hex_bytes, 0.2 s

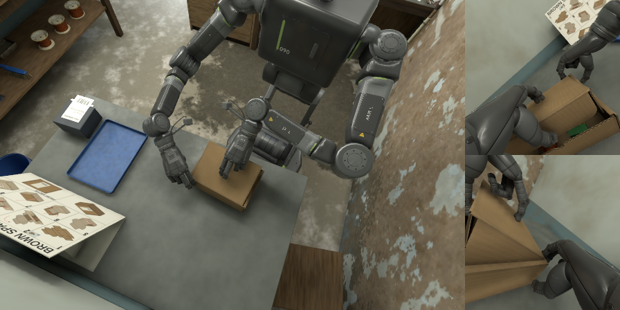R -123 845 284, 28 92 -28, 35 -37 -86, 40, tips 15 19 124, 24 74 126, 6 74 126, -10 40 66, -21 39 60. L 23 790 317, -11 98 -18, 46 21 86, 73, tips 17 -5 125, 24 -93 125, 6 -93 125, -10 -40 66, -22 -39 59. Base. Camera 900, 4 91 41, 100 -4 0

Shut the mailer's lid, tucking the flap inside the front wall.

8008008008008008009788008008008008008008008008008008008008008008007FF84A80F7377FD7FB5AA7EA8367FA7F17DF7FD8007EC7FB800800800800800800800800800
